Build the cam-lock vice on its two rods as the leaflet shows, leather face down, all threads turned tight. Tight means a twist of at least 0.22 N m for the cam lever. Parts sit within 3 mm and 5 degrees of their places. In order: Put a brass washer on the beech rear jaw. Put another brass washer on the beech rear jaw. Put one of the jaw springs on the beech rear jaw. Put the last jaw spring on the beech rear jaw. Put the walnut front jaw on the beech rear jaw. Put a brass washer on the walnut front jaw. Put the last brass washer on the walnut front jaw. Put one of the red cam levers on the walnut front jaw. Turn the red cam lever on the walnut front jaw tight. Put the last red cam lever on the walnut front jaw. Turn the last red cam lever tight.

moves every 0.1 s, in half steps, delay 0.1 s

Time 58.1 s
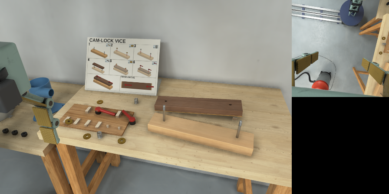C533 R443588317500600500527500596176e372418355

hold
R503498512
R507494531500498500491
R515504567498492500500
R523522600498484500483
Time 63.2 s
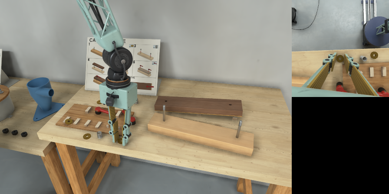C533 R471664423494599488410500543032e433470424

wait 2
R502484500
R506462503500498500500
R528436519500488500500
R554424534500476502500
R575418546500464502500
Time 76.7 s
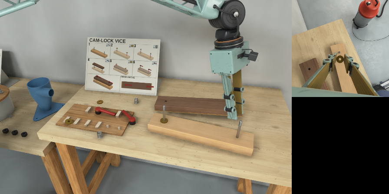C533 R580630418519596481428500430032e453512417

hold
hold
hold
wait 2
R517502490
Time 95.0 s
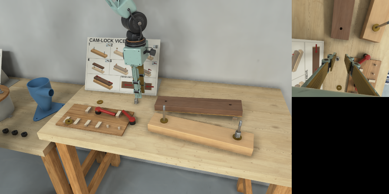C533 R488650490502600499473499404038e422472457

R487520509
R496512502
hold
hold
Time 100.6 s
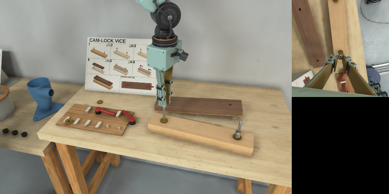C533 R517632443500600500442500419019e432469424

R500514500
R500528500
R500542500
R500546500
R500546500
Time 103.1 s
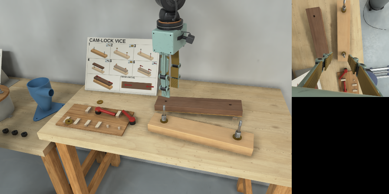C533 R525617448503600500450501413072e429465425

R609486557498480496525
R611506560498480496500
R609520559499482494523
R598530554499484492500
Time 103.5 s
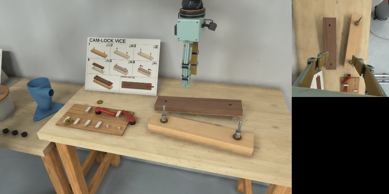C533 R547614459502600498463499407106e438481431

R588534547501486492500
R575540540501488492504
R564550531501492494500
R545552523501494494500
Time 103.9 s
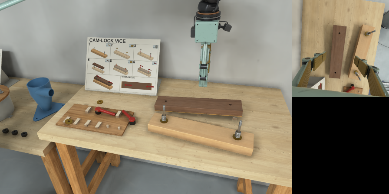C533 R563620468504600498471499404122e448508437

R526544513
R511526505
R504512502
hold
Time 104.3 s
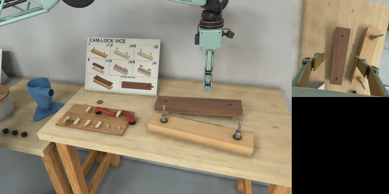C533 R568627470506600498473500404122e451522439

R500500502500500498500
hold
hold
hold
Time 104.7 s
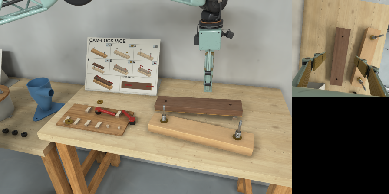C533 R568627470507600498473500404122e451521439

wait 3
R494498501
R486502504
R477528507
R471560509
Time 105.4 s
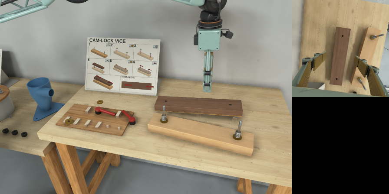C533 R567628470507600498473500404122e450518439

R469582509
R471584507
R476584505
R482584504
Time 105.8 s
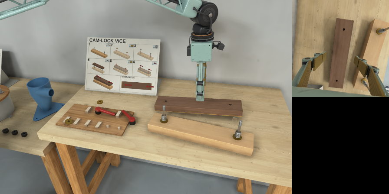C533 R561642472507600498473500404122e449517441

R492574503
R498558500
R500542498
R500524500
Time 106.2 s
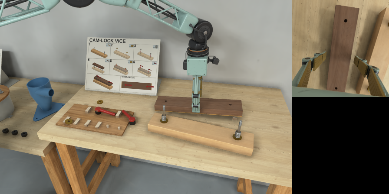C533 R558658473507600498473500404122e450524442

R500510500
R500504500
hold
hold
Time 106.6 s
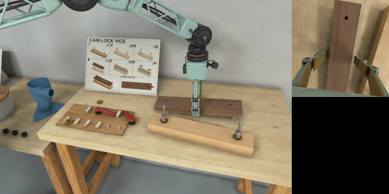C533 R558661473507600498473500404122e451526442

R500500500500500500460
R500500500500500500460
R500500500500500500460
R500500500500500500460
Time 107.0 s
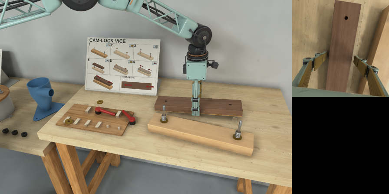C533 R558661473507600498473500404113e451525442

hold
hold
hold
hold
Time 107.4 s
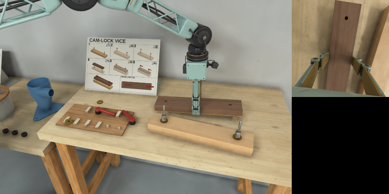C533 R558661473507600498473500404089e451525442

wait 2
R500484500
R500464500
R500428496
R498404486
R496396462500504502500
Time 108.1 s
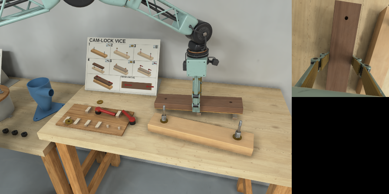C533 R558655473507600498473500404089e450521442

R493410438503506506500
R489428421503508508500
R486440411503508508500
R486446407501508506500
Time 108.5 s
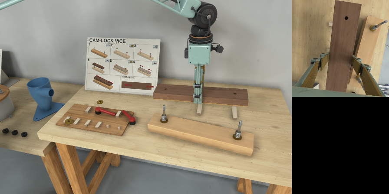C533 R557638462505600499470501405089e448506434

R485452403501508506500
R485460401501510506500
R485470403499508506500
R485488417498506504500
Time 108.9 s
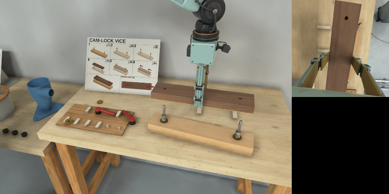C533 R554629442502600501464501407089e446495422

R491506437
R494516462498502502500
R498516486
R500510500
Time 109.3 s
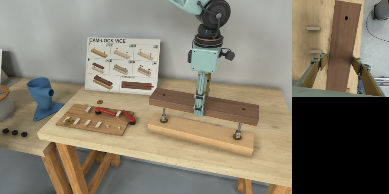C533 R552629428500600501462501408089e446493414

hold
hold
hold
hold
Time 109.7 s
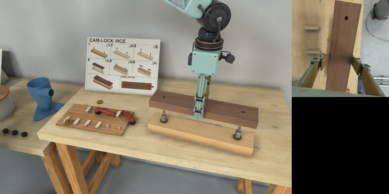C533 R552631428500600500462500408089e447494414

hold
hold
R500500500
R500506500
R500508500
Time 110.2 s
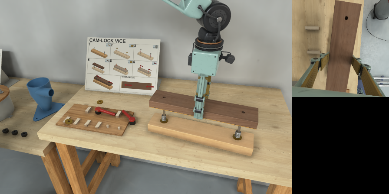C533 R552632428500600500462500408089e447494414

R498506500
R498506500
R500508500
R500508500
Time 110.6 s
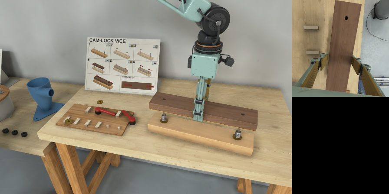C533 R552634428500600500462500408089e448495414

R500508500
R498504500
hold
hold
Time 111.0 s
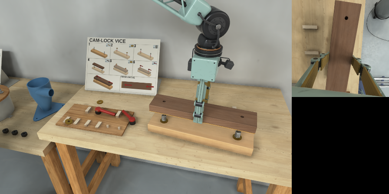C533 R552637428500600500462500408089e448497414

hold
hold
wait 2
R500508500
R500520500
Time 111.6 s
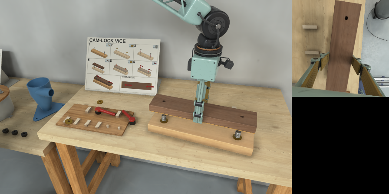C533 R552636428500600500462500408089e448497414

R500524500
R500514500
hold
hold
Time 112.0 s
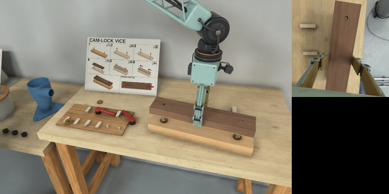C533 R552641428499600500461500408089e449500414

hold
hold
R500508500
R500518500500500498500
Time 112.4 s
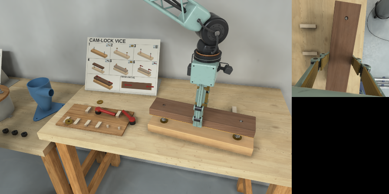C533 R552641428500600500462500408089e449500415

R500522500
R498518500500500498515
R498510500
hold
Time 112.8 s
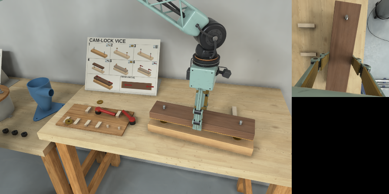C533 R552646429501600500461500408090e450501415

hold
hold
hold
hold
R500480500
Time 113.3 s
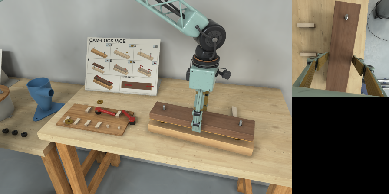C533 R552646429501600500461500408104e450502415

R496456500500502502497
R480418504500510504500
R461400508503522506494
R431404514503538510500
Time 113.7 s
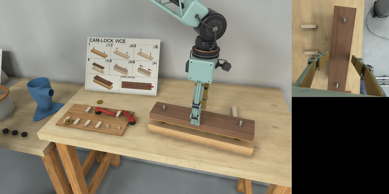C533 R549635429500600500457500410099e448496415

R407426516504552514496
R397458517502562518500
R397474517500566522496
R401490515501568524500
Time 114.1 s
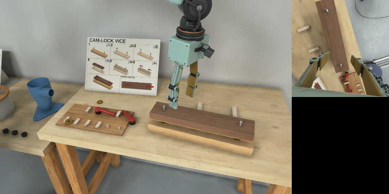C533 R531622432494600504427498432092e438476415

R403500517499568524495
R403504515497566525500
R403508517495566527496
R405512516495566527500
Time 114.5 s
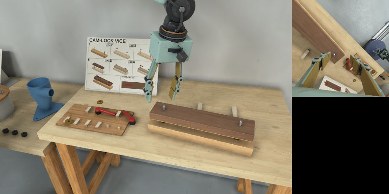C533 R511621436483598508405486474082e433468415

R405512516493566527496
R403514517491564527500
R403520517489564529496
R405520516487564530500
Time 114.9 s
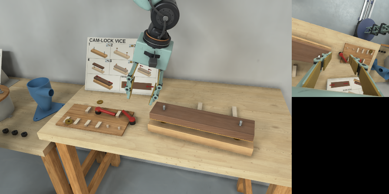C533 R491624439473595513407470520074e429463415

R405522516485562530496
R405522514483560530500
R405524516481562530496
R405524516479562530500
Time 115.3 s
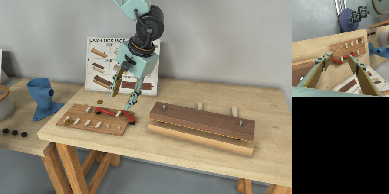C533 R472628443462591518432460561066e428462415

R407526516479560532495
R407528516477558533500
R407530516475556533496
R405530516473556533500
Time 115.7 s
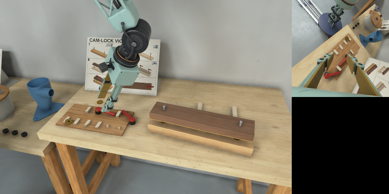C533 R453633446453585522473462589057e429462416

R407532516473556533496
R405534516472554535500
R399538517472552535497
R393546518471546531500
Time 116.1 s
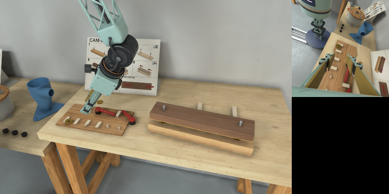C533 R434640450444578526517480597049e431466418

R391550518475538527500
R405554516484526518500
R429554512491514511500
R456542505497506506500
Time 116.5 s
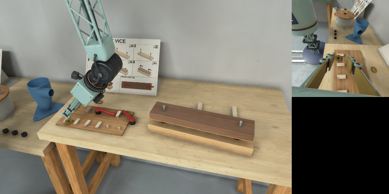C533 R413650453439573529542499591049e435473422

R480532504
R496516500
R500506500
hold
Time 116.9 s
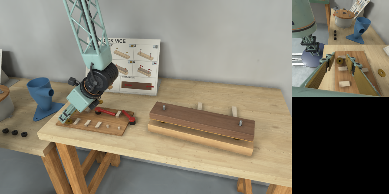C533 R409656454437572529543501590049e438479424

hold
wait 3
R502508500498500500500
R502516500496500502500
R502522500
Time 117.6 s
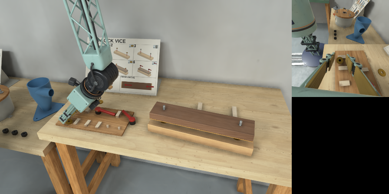C533 R409657454437572529543501590049e438479424

R502518500
R500514500
R500508500
R500504500
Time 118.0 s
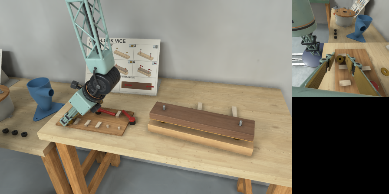C533 R410660454436572528543503590049e440484425

hold
hold
R500500500500500500475
hold
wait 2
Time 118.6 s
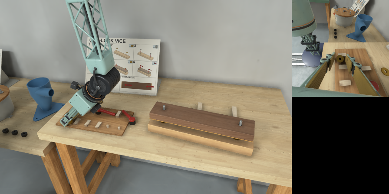C533 R410661454437572528543503590041e440484425

hold
hold
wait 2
R502480500
R512458497
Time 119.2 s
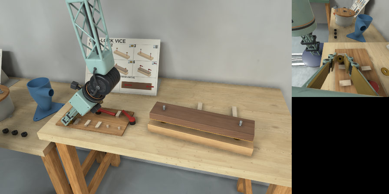C533 R410661454437572528543503590032e440484425

R549442487496502498500
R588442476494508499500
R615448467490514499500
R623460466485522496500
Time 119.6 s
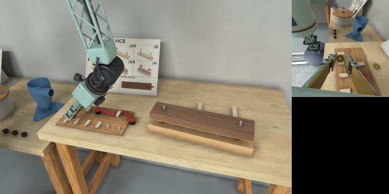C533 R419650451439574528545504589032e436475421

R629470466481530492500
R631472466477536488500
R631474466476540486500
R631476468476544486500
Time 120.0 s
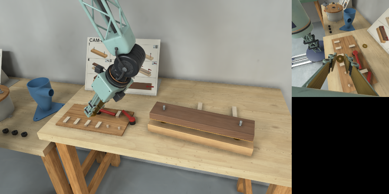C533 R445643444447579529562513577032e435471412

R633478465478546486500
R633480465482546486500
R631480466484546486500
R633480465484548486500
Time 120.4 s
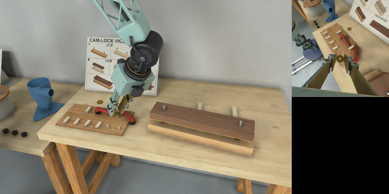C533 R472638437462587531583518552032e434469405

R635482465486548485500
R635482465488548485500
R633484465492548485500
R633484465494550485500
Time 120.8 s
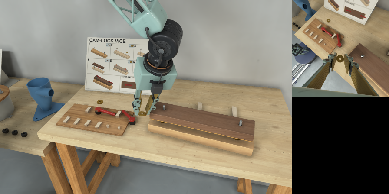C533 R499633430478592532597515521032e435470400

R635486465496552484500
R635486465498550484500
R635488465500550484500
R635490465502550484500
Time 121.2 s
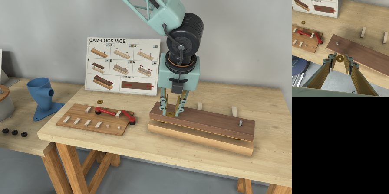C533 R526630422496594533599509486032e438474395

R635490465504550485500
R635492465504546485500
R635496467507538487500
R631498468505528487500
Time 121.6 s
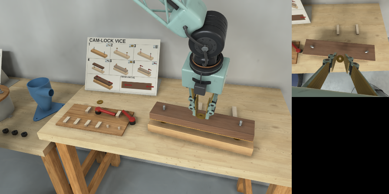C533 R553627415513594533589504455032e443483390

R618504471505520489500
R596512477503512490500
R565518485
R533520492
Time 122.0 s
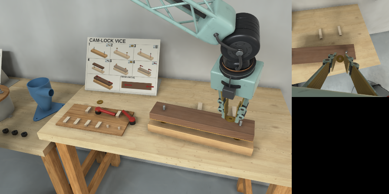C533 R576627409520592533582502443032e451501387

R514514498
hold
R500504502500502500500
hold
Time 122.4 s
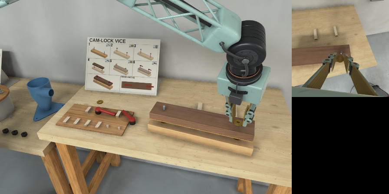C533 R581630408524591533582500442032e453506386

hold
hold
hold
hold
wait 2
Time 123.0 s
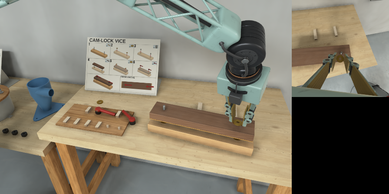C533 R581630408523591533581500442032e453506386

R514502515
R527506527
R530510531
R525510525
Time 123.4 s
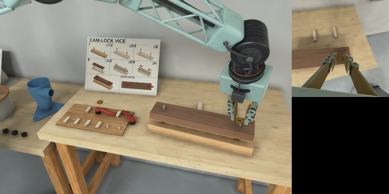C533 R584631412522592533581501442032e454510387

R514506515
R507510505
R500510500
R500508500
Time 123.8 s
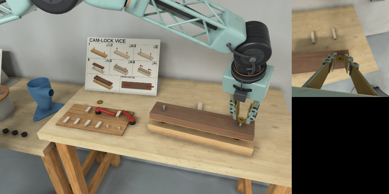C533 R586633414523592533581500442032e456515390

R500510500
R500510500
hold
hold
